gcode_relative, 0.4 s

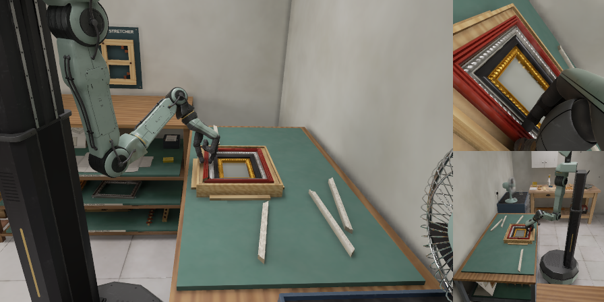R 364 292 79, 1 -26 -97, 99 16 -3, 3, tips 20 40 148, 21 71 150, 8 54 76, -13 51 67. Base. Camera 570 -830 614, -10 91 -40, 99 13 4

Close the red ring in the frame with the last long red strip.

G91 G1 X3.1 Y0.8 Z-1.7 A0.1 B-0.5 C0.0 S0.0
